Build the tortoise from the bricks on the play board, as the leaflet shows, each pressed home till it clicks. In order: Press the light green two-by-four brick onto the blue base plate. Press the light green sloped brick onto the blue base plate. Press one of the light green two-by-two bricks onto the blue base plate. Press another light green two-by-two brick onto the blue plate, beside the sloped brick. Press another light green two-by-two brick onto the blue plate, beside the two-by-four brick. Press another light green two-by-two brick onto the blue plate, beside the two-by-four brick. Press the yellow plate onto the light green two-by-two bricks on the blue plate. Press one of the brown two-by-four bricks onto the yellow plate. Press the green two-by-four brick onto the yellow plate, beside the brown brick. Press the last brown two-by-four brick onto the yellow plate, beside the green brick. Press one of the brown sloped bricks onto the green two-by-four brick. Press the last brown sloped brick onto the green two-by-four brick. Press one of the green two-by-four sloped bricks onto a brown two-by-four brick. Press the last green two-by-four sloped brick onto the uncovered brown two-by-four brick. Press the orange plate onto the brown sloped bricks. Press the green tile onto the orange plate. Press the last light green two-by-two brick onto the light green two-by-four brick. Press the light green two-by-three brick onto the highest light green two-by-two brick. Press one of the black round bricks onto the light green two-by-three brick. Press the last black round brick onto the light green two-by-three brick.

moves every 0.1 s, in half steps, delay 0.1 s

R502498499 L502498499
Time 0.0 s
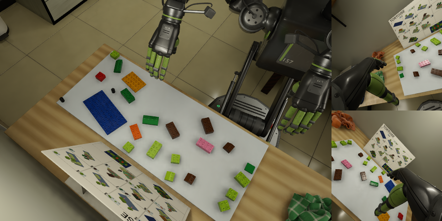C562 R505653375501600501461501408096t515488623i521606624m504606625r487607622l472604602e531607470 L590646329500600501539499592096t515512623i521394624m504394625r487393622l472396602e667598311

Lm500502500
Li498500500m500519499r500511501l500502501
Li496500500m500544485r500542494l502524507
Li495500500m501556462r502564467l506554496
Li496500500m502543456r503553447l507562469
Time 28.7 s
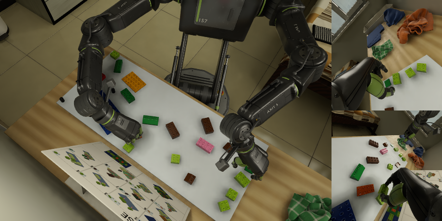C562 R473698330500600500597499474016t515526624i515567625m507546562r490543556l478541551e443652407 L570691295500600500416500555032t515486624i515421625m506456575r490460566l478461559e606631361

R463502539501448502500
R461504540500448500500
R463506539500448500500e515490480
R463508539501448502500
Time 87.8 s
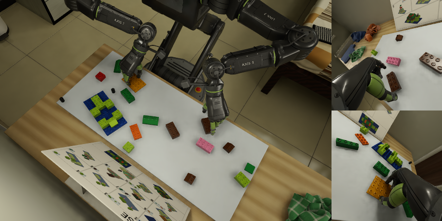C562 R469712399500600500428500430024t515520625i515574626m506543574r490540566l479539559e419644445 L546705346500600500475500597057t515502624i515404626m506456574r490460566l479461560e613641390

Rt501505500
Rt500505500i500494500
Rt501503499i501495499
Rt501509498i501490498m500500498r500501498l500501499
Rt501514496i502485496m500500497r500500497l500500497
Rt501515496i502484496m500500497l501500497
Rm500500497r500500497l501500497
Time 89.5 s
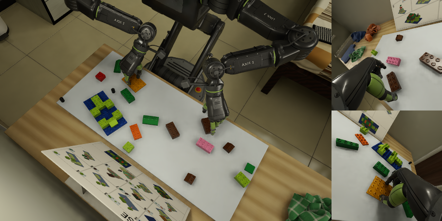C562 R469712399500600500428500430020t515522624i515572626m506544564r490541558l479541552e419644445 L546705346500600500475500597057t515502624i515404626m506456574r490460566l479461560e613641390

R487444482500502500500
R477436464500504500500m500501500r499501499
R466444445500504500500
R459462431500504500500
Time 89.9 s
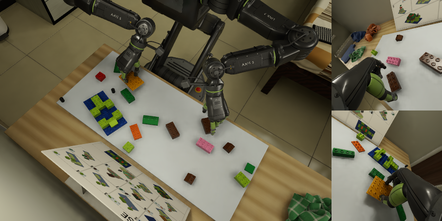C562 R467702395500600500427500432021t515522624i515572626m506545562r490542557l478541551e418638446 L546705346500600500475500597057t515502624i515404626m506456574r490460566l479461560e613641390

R454480424500506500500
R453492422500506500500e515500489
R451502421498506501500e517506488
R453510422498504501500e525508482
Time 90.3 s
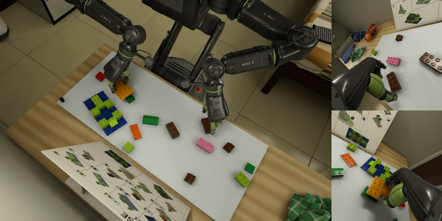C562 R457697378500600501424501435021t515522624i515572626m506545563r490542556l478541551e419636445 L546705346500600500475500597057t515502624i515404626m506456574r490460566l479461560e613641390

R455518426498504501500
R458520433497504499500
R469518452
R482514471498502501500
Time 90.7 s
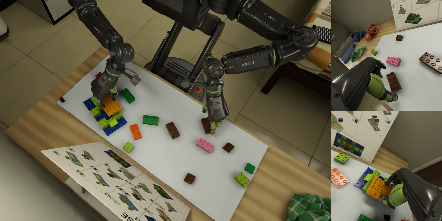C562 R447700362500600501422501438021t515522624i515572626m506545563r490542556l478541551e425640441 L546705346500600500475500597057t515502624i515404626m506456574r490460566l479461560e613641390

R492508486e514524492
R496504495e505524497
R498502501
hold
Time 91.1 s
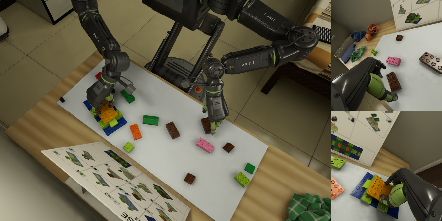C562 R445703357500600501421501438021t515522624i515572626m506545563r490542556l478541551e427644439 L547705346500600500475500597057t515502624i515404626m506456574r490460566l479461560e613641390

hold
hold
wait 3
R501504502500498500500
R500510500500496500500
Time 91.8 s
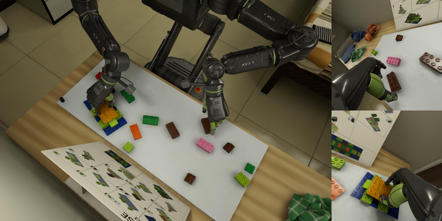C562 R445703357500600500421500438021t515522624i515572626m506545563r490542556l478541551e427644440 L546705346500600500475500597057t515502624i515404626m506456574r490460566l479461560e613641390

R501510502
R499506503e501516502
hold
hold
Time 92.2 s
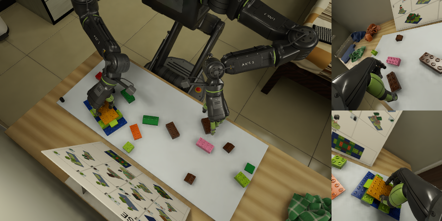C562 R445705357500600500423500437021t515522624i515572626m506545563r490542556l478541551e427646440 L546705346500600500475500597057t515502624i515404626m506456574r490460566l479461560e613641390

hold
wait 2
R502508504
R502512504
R502516504
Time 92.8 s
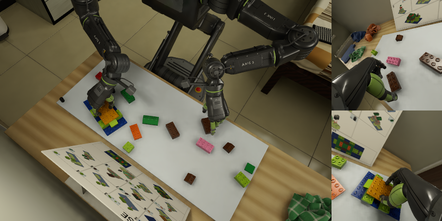C562 R445705357500600500422500437021t515522624i515572626m506545563r490542556l478541551e427647440 L546705346500600500475500597057t515502624i515404626m506456574r490460566l479461560e613641390

R502520504501500497500e504520498
R502524504e503530501
R501528506e504528498
R501532506504498498500
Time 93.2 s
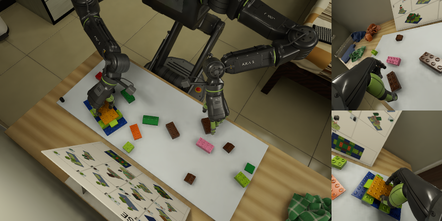C562 R445705357500600499422500437021t514522624i514572625m506545563r490542556l478541551e427649440 L547705347500600500475500597057t515502624i515404626m506456574r490460566l479461560e613641390

R501536506
R503540505505500497500
R503546505
R503550505505500496500
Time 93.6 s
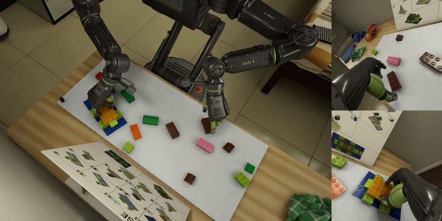C562 R445705357500600499423500437021t514523624i514572625m506545563r490542556l478541551e427650440 L547704347500600500475500597057t515502624i515404626m506456574r490460566l479461560e613641390

R503552507
R503554507
hold
hold
R500526504506500499500
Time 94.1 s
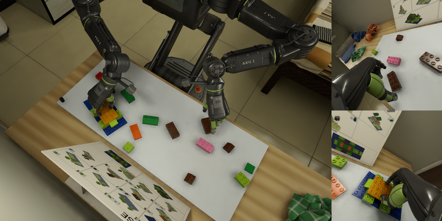C562 R445705357500600498423499437021t514523623i514573625m506545563r490542556l478541551e427650440 L547704347500600500475500597057t515502624i515404626m506456574r490460566l479461560e613641390

R497504503504500500500
R497500503
R499500503
R500500504500500500500
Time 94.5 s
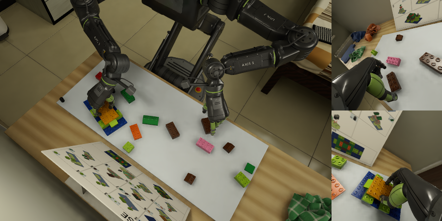C562 R445705357500600500423500437022t515522624i515572625m506545563r490542556l478541551e427650440 L546705346500600500475500597057t515502624i515404626m506456574r490460566l479461560e613641390

hold
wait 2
R498500505
R496500506500502500500
hold
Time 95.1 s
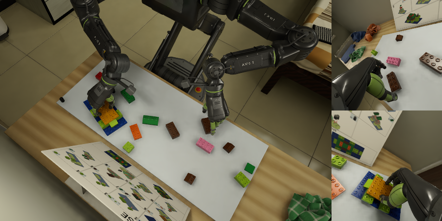C562 R445705357500600500423500437021t515522624i515572625m506545563r490542556l478541551e427650440 L546705346500600500475500597057t515502624i515404626m506456574r490460566l479461560e613641390

R499498503500502500500
hold
R501498502
hold
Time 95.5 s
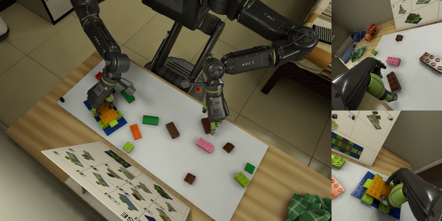C562 R445705357500600500422500438022t515522624i515572625m506545563r490542556l478541551e427650440 L546705346500600500475500597057t515502624i515404626m506456574r490460566l479461560e613641390

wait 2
R501502502
R501506502502500499500
R502510504
R502514504
R502518504
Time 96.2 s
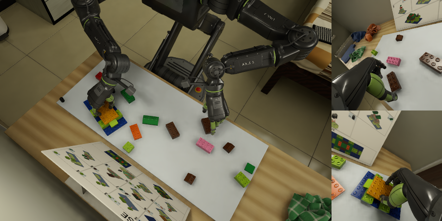C562 R445705357500600500422500438021t515522624i515572625m506545563r490542556l478541551e427650440 L547705346500600500475500597057t515502624i515404626m506456574r490460566l479461560e613641390

R502520504
R503524505503500497500
R503528505
R503532505
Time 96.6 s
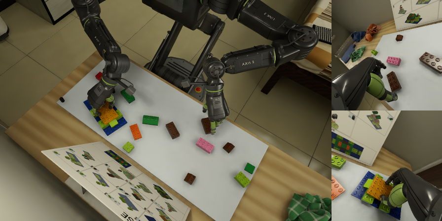C562 R445705357500600500422500438021t515522624i515572625m506545563r490542556l478541551e427651440 L547705347500600500475500597057t515502624i515404626m506456574r490460566l479461560e613641390

R503536505
R503538505
R503538505
R503542505505500497500
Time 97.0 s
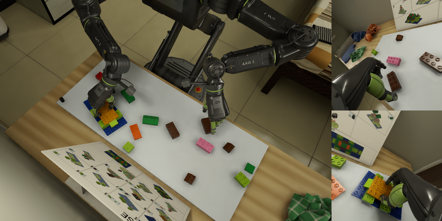C562 R445706357500600499421500438021t514523624i514572625m506545563r490542556l478541551e427651440 L547705347500600500475500597057t515502624i515404626m506456574r490460566l479461560e613641390

R503546507
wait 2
R503546505
hold
R503542505t502514498r500501499 L497504497t500495500i501504500
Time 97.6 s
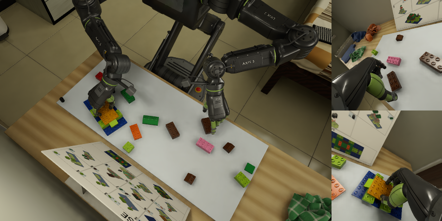C562 R445706357500600499421499438021t514523624i514573625m506545563r490542556l478541551e428652440 L547704347500600500475500597057t515502624i515404626m506456574r490460566l479461560e613641390

R503522505504498498500t502505500i502492499m500499502r500500501l500499501 L498522496500498500500
R502500504503498501500t501489502i501509502m500498507r500499504l501499503e498490501 L501538497t500495500i500504500
R501490502t500476501i500521500m500500508r500499506l501498507 L500536500t500495500i500504500
R501484502500500500500t500473500i500524500m500500506r500499505l501499505 L499522503t500495500i500504500
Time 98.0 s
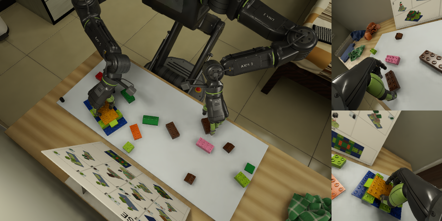C562 R445706357500600500422500438021t515523624i515573626m506544565r490542557l478541552e427650440 L547709346500600500474500597050t515497624i515408626m506456574r490460566l479461560e613642390

R502472504i500518498m500500506 L502508504t500495500i500504500
R500462504t500493499i500506499r500500502l500500502 Lt500495500i500504500
R500472504t500499500i500500499r500500502 Lt500496500i500504500
Rt500501500i500498500l500500502 L499498503t500496500i500504500
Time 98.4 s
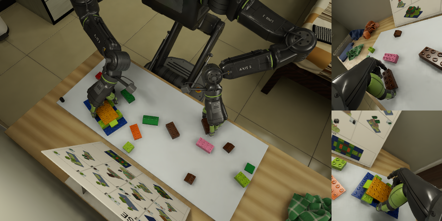C562 R445701357500600500422500438058t515497624i515597625m506544574r490541563l479539557e427648440 L547712346500600500474500597043t515492624i515413626m506456574r490460566l479461560e612642389

Rr500500502 Lt500499500i500501500
Lt500494500i500506500m500500499r500500499l500500499
R499498503r500499501 Lt501488500i501511500m500500497r500500497l500500497
Rr500499501 Lt501485499i501514499
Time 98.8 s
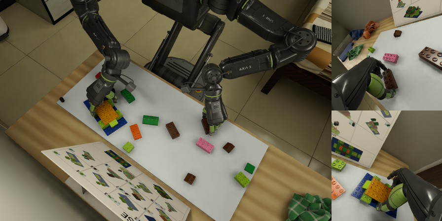C562 R445700357500600500422500438056t515498624i515595625m506544574r490541565l478539559e427647440 L547712346500600500474500597041t515491624i515415626m506456574r490460566l479461560e612642389

R498498505 L499496503m500500497r500500497
R493496514500498500500 L495482503500502500500t501485499i501515499m500500497r500500497l501500498
R489494523500492500500 L488466503500506500500m500500497l501499498
R487492528500478500500 L467452504500516500500m500500497r500500497l501499498
